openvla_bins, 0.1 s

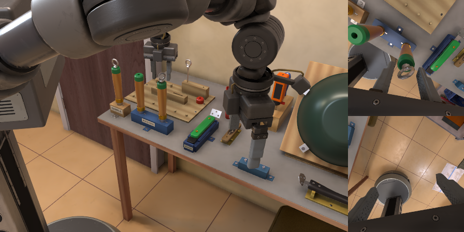R 137 50 633, 0 82 57, 14 56 -81, 110. L -45 -144 1158, 0 82 57, 97 13 -19, 43. Base. Camera 771, 0 -82 -57

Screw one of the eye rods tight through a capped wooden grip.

128 128 128 128 128 128 255 128 128 128 128 94 105 99 128 128 128
